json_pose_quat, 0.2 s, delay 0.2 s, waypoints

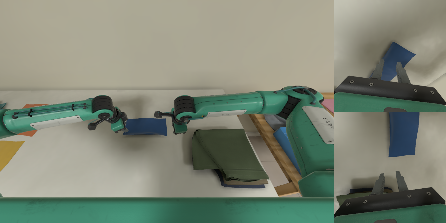R 478 -37 120, 25 11 -96, 95 16 26, 31. L 499 224 99, 24 -9 -97, 90 40 19, 34. Base. Head 0 48. Camera 134 2 629, 67 0 -74, 0 -100 0
{"right": {"position": [0.478, -0.037, 0.120], "rotation": [0.062, 0.637, 0.759, 0.122], "gripper": 0.031}, "left": {"position": [0.499, 0.224, 0.099], "rotation": [0.125, 0.547, 0.827, 0.030], "gripper": 0.034}, "base": [0.000, 0.000, 0.000], "head": [0.000, 0.837]}

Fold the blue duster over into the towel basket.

{"right": {"position": [0.478, -0.061, 0.128], "rotation": [0.068, 0.636, 0.758, 0.127]}, "left": {"position": [0.508, 0.213, 0.098], "rotation": [0.113, 0.494, 0.862, 0.020]}}
